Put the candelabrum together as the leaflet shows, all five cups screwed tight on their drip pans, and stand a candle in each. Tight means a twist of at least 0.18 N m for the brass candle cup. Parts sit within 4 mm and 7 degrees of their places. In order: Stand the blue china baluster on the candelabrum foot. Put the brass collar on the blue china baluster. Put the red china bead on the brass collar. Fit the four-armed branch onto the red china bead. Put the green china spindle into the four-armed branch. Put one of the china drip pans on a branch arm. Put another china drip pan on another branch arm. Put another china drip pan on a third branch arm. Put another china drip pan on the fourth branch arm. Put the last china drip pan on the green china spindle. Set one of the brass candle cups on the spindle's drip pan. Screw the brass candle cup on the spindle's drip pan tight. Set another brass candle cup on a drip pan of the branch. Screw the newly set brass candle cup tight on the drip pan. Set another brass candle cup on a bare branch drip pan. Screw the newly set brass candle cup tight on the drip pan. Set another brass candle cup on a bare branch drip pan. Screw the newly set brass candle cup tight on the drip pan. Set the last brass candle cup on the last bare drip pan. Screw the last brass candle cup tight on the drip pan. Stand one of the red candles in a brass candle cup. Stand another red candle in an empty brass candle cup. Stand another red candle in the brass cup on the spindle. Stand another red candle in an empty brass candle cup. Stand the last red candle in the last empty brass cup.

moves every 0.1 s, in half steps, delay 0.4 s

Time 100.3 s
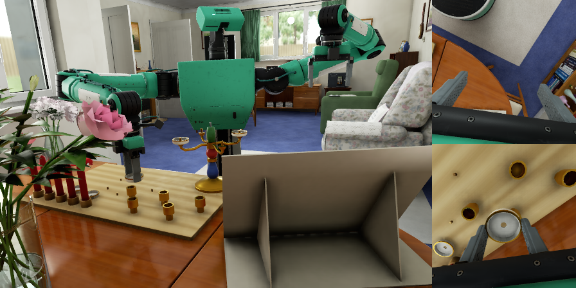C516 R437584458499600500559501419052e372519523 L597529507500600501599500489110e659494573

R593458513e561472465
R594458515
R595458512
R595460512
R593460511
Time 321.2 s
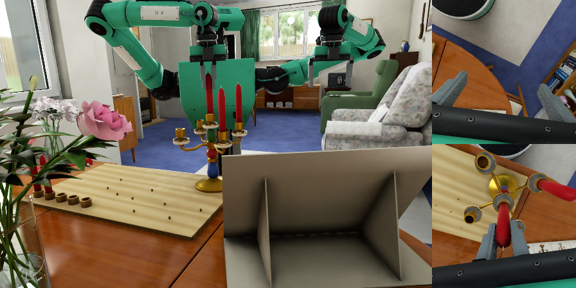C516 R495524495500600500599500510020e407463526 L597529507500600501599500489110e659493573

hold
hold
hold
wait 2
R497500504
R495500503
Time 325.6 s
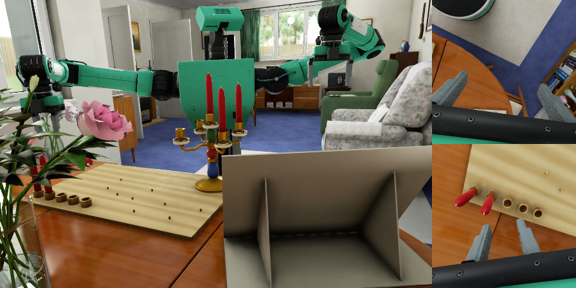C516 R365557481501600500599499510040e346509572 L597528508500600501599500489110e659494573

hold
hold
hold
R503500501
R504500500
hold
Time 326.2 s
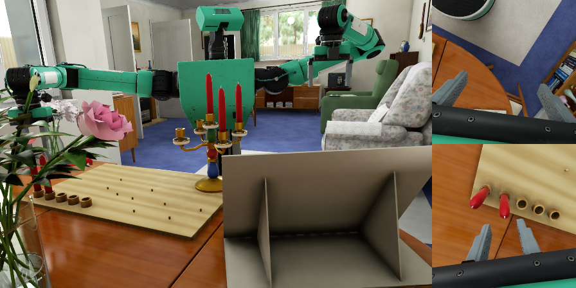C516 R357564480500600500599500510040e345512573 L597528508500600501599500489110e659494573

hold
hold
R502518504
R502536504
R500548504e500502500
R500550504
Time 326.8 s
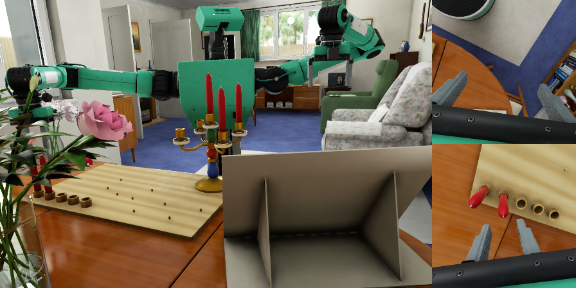C516 R358564480500600500599500510040e345512573 L597528507500600501599500489110e659494573

R500546504
R498546505
R500540504
R500534504
R502520504
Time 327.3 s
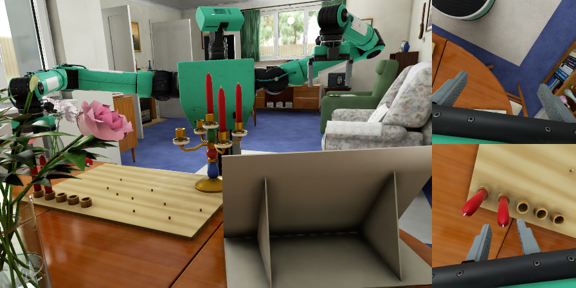C516 R358572481500600500599500510040e345513573 L597528507500600501599500489110e659494573

hold
R501500502
hold
hold
hold
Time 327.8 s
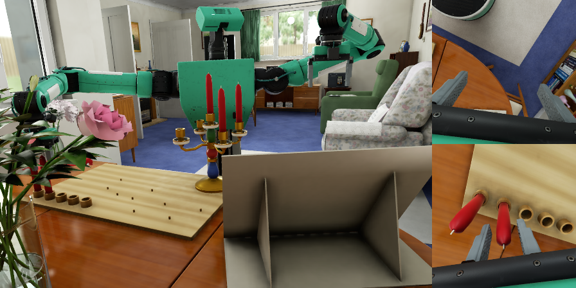C516 R358582481500600500599500510040e344516573 L597528507500600501599500489110e659494573

R501500502498502501469
hold
R501502502500500500500
hold
R499490503
R499468503
R514450504
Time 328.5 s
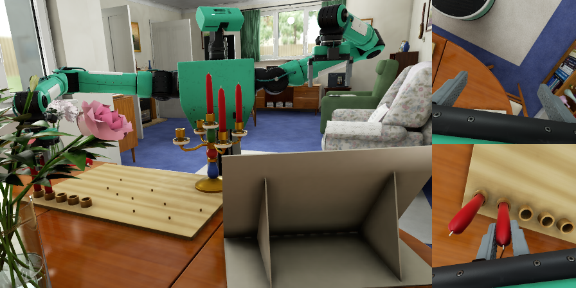C516 R358582481500600499600500509020e344516573 L597528508500600501599500489110e659494573

R538448511
R566450517e503478501
R588456523
R600458525
R604460528
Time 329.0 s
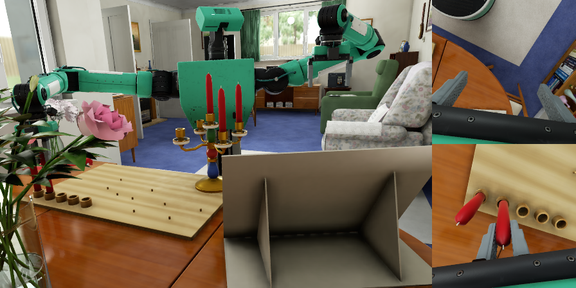C516 R360574482500600500600500510020e344515574 L597528508500600501599500489110e659494573

R604458528
R602458529e511468478
R602460529e514462475
R605458530
R604458528
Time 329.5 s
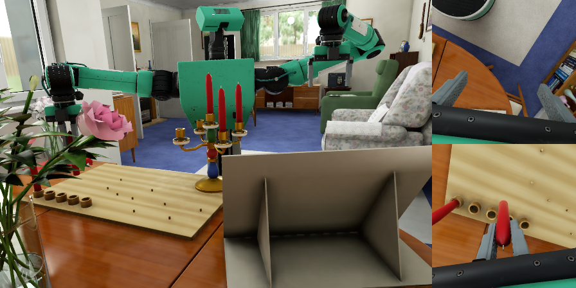C516 R383563488499600500600501510020e345511574 L597529508500600501599500489110e659493573

R601458527
R604460528e531448456
R605460530
R604458528
R602458529
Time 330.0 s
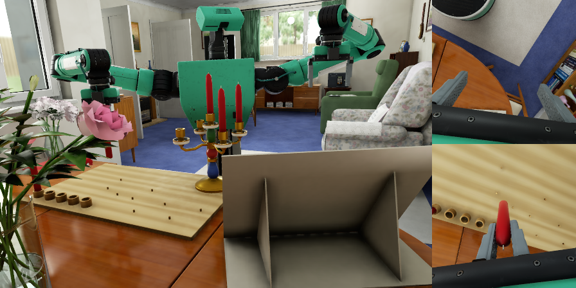C516 R408553495499600500600501510020e348503567 L597529508500600501599500489110e659493573

R604458528e552440449
R604460528e558436453
R604460528e564436454
R603460531
R602458529
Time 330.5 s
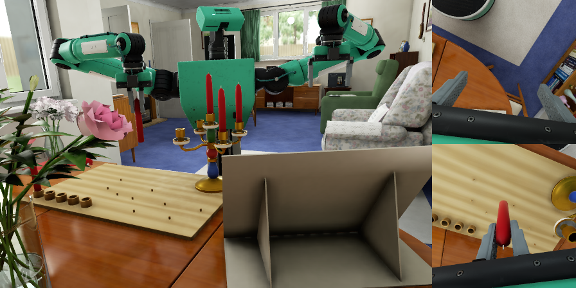C516 R437541503499600500600501510020e357490555 L597529507500600501599500489110e659493573

R604458528
R603458526e582442467
R601460527e586442474
R587476526e574456476
R562504519e552478479
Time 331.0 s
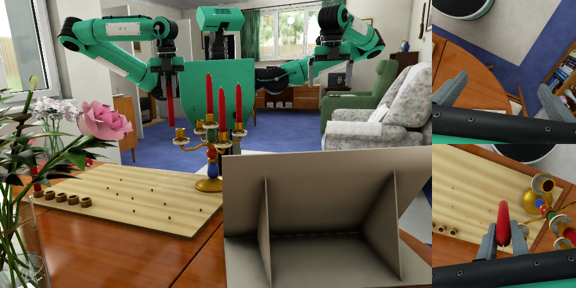C516 R464530510499600500600501509020e374474543 L597529507500600501599500489110e659493573

R533518510
R509514504
hold
hold
hold
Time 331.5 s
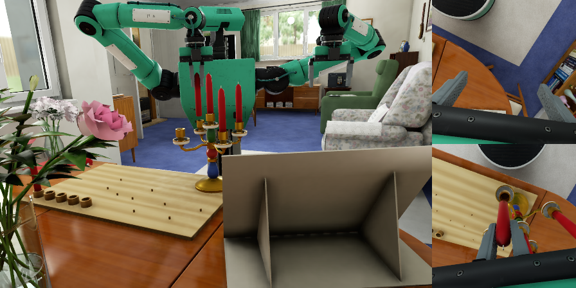C516 R486524516499600500600501510020e394462535 L597529508500600501599500489110e659493573

hold
hold
R496502502
hold
hold
R497502504
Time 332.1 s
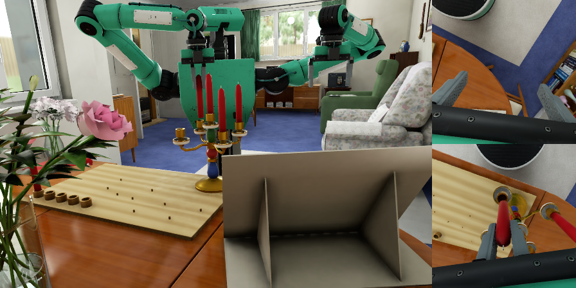C516 R486525516499600500600501510020e395463534 L597529507500600501599500489110e659493573

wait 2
R497502506
R497504511499500498500
R498506513
R497506511
R496506509
R498508508
R498512505
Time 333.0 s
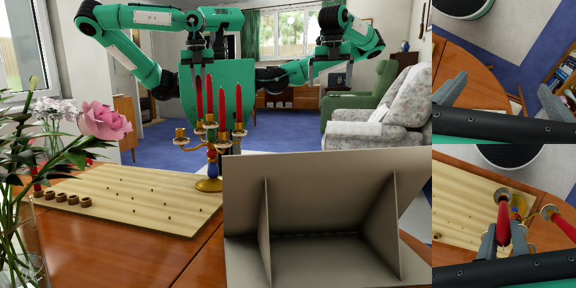C516 R486526517500600500600500510020e395463534 L597529507500600501599500489110e659493573

R499512503
R498512501
R499512503
R497512504
R497512504
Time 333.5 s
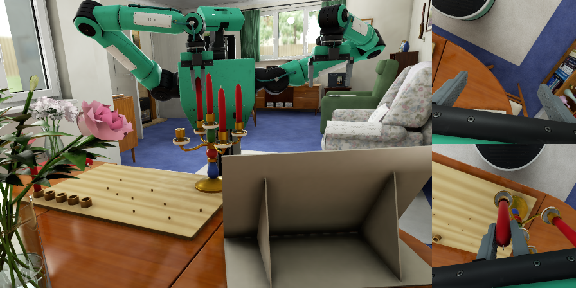C516 R486528519500600500600500510020e394463535 L597529507500600501599500489110e659493573

R498512501
R498512501
R499512503
R497512504
R499512503
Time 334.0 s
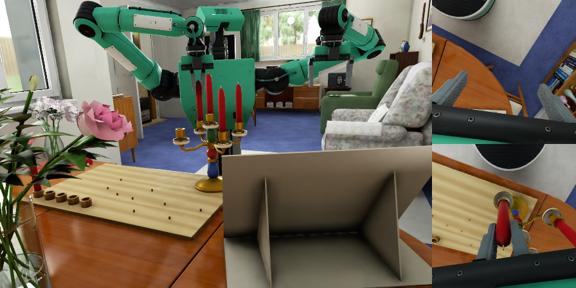C516 R486531519500600500600500510020e394464534 L597529507500600501599500489110e659493573

R498512501
hold
hold
hold
R497502504500500500520
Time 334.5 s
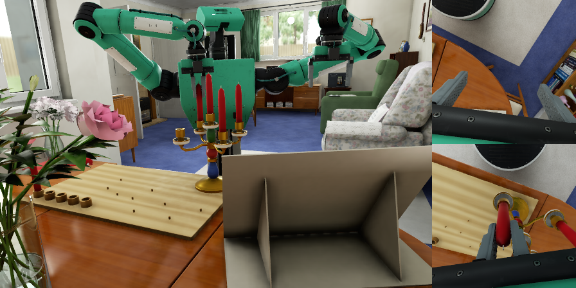C516 R486533519500600500600500510020e394465532 L597529507500600501599500489110e659493573

hold
hold
hold
hold
hold
R496476502e498486513
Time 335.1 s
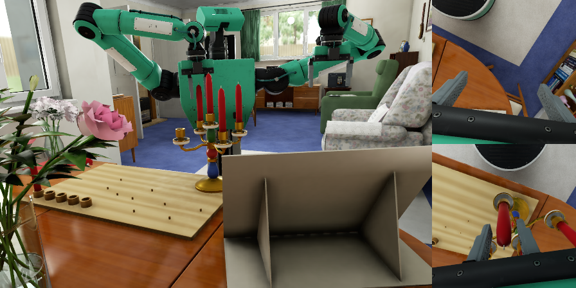C516 R486534519500600500600500510040e394465532 L597529507500600501599500489110e659493573

R494446501e496480522
R494418501e493476529
R487406500e490478533
R458414493
R427440487
R406484482
R398520480e427544533
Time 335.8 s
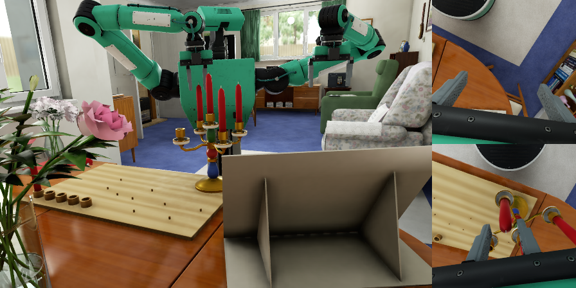C516 R485524518500600500600500510040e393462536 L597529508500600501599500489110e659493573

R397538478e427550533
R400542479e430554535
R400542479e433556536
R398542480e439558539
R397540478e443556542
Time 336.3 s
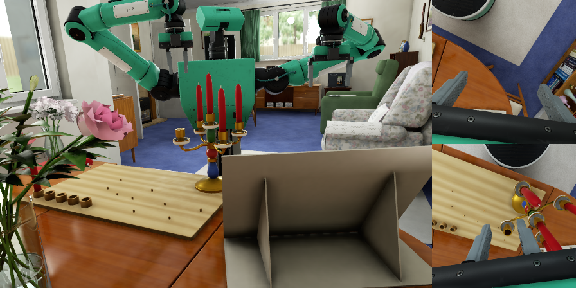C516 R467513514501600500600499510040e379467545 L597529507500600501599500489110e659493573

R397542478e449556544
R400540479
R400540479
R399540477
R400542479
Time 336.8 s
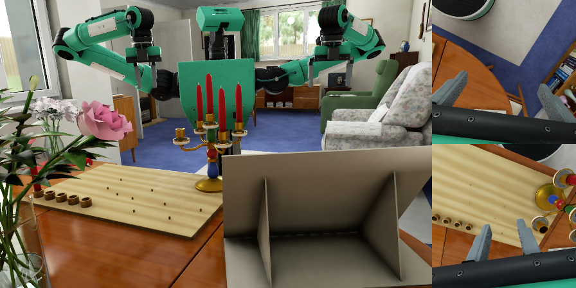C516 R443522509501600500600499510040e361483555 L597529507500600501599501489110e659494573

R400542479e474542541
R400540479e480534538
R400540479e483530536
R399540477
R399540477
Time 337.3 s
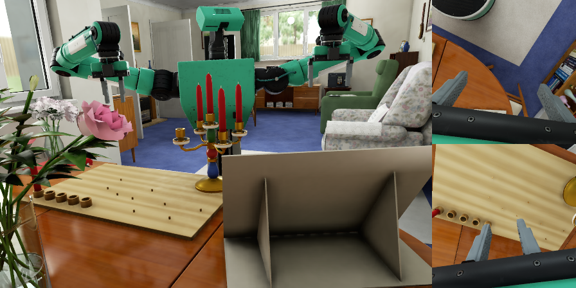C516 R414534502501600500600499510040e349499567 L597529507500600501599500489110e659494573

R399540477499500503500
R399540477
R399538477
R402538478
R402538478e499504503
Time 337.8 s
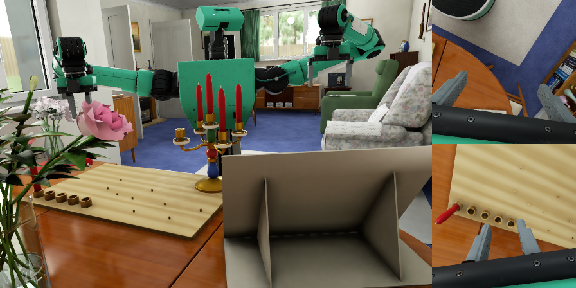C516 R390543496501600500600499510040e345508577 L597529508500600501599500489110e659494573

R402540478
R406540478
R430542483
R460538490
R484524495
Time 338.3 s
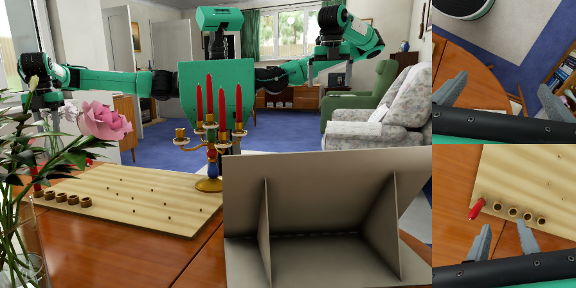C516 R361554490501600501600499510040e343514580 L597528508500600501599500489110e659494573

hold
hold
hold
hold
R503500501
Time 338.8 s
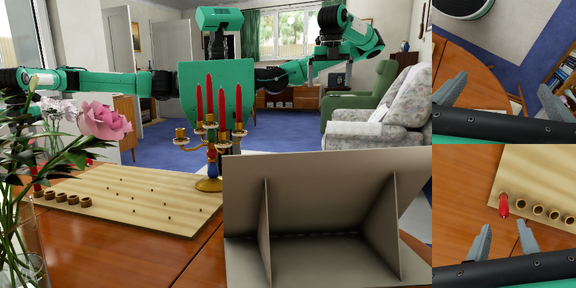C516 R345564486501600500600499510040e343516579 L597528507500600501599500489110e659494573

R504500500
R504498500
hold
R501500502
hold
R501504502
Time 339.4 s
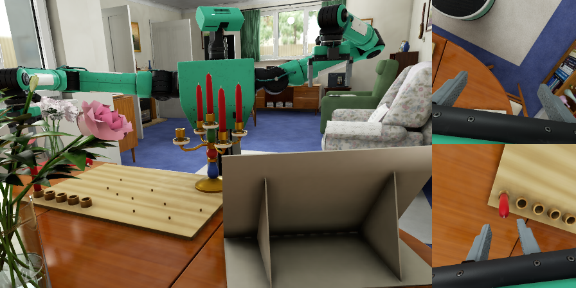C516 R345564486500600500600500510040e343516579 L597528508500600501599500489110e659493573

R502518504
R500534504
R498546505
R498552505
R501550506500498500500
R501546506
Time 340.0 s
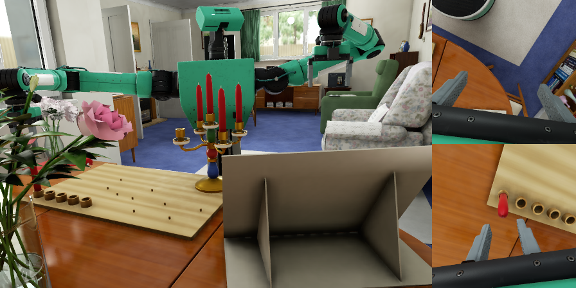C516 R346565486500600500600500510040e343516579 L597528508500600501599500489110e659493573

R500540504500500500500e500502500
R500534504e501496497
R502518504
hold
hold
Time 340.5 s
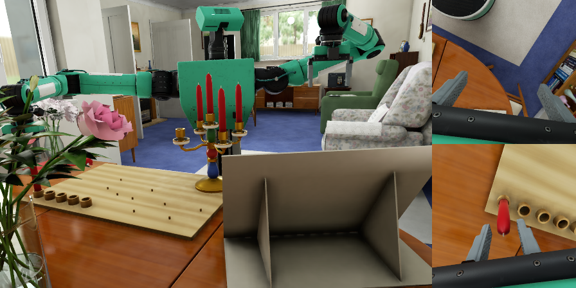C516 R345577487500600500599500511040e343519580 L597528508500600501599500489110e659493573

hold
hold
hold
R499502503
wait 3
R501500502500500500469
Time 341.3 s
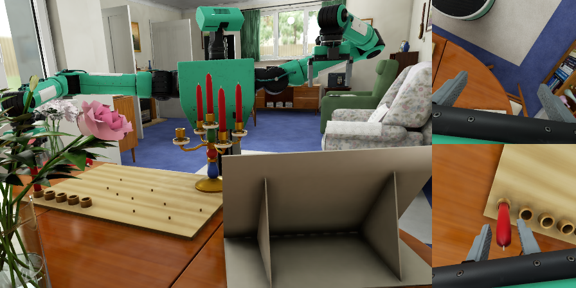C516 R345582487500600500599500510040e343519580 L597528507500600501599500489110e659494573

hold
hold
hold
R500490500
R500468500
R513452500
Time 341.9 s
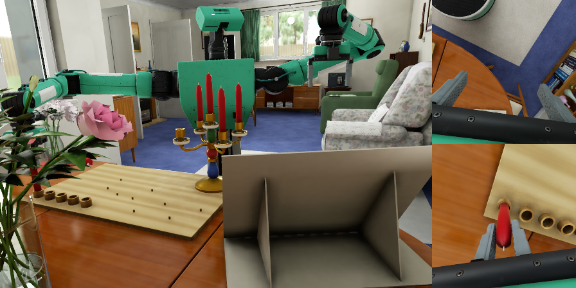C516 R345582487500600500599500510021e343519580 L597528508500600501599500489110e659493573

R537448501
R563452498
R584456496
R597456495
R601458498e508474473
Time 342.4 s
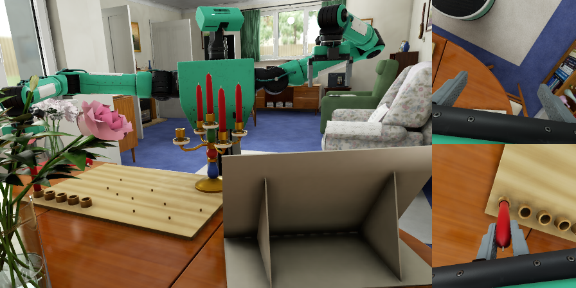C516 R346576487500600500599500510020e343518580 L597528507500600501599500489110e659493573

R601458498e511468469
R601460498499500498500e511470467
R601460498e515470460
R600460496e517466456
R600460496e522462452
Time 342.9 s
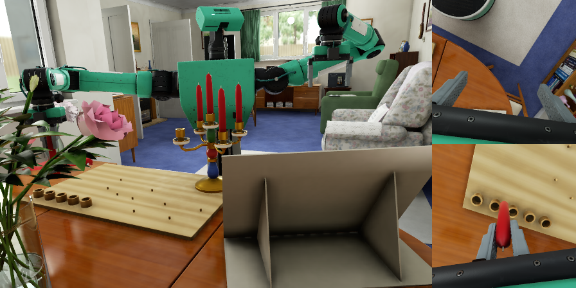C516 R365565486500600500599500510020e344514576 L597528507500600501599500489110e659493573

R601458498
R599458499
R599458499
R600460496e537454446
R600460496e543450445
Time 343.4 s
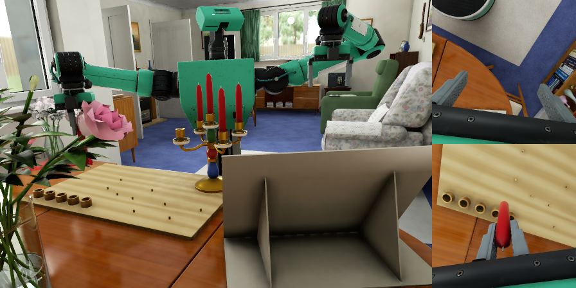C516 R394553485500600500599500510020e348506566 L597528507500600501599500489110e659493573

R599458499e547452445
R599458499e552454445
R599460499e556454445
R598460497e560454447
R598460497e564454450
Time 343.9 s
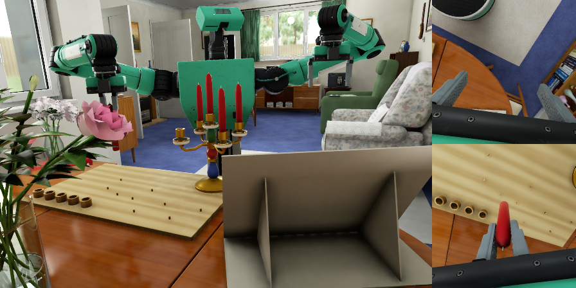C516 R418543484500600500599500510020e357495552 L597529507500600501599500489110e659493573

R598460497e569456451
R598458497e573458454
R598460497e575460457
R583476498e565470465
R559506500e545486474
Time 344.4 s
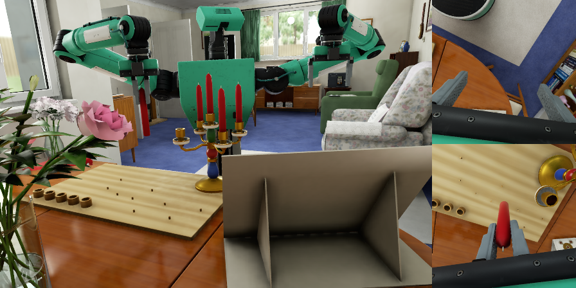C516 R447531483500600500599500510020e371483538 L597529507500600501599500489110e659493573

R530520500
hold
R499504503
hold
hold
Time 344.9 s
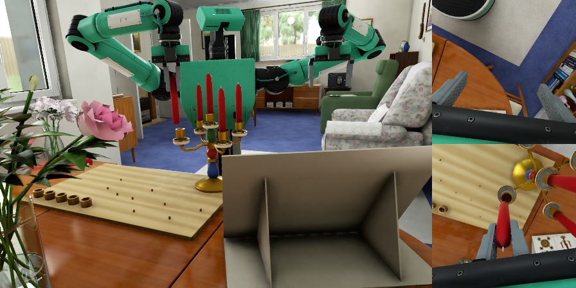C516 R470524482500600500599500510020e388475528 L597529507500600501599500489110e659494573

R497502504
R498502508
R497504511
R496504514
R496504514
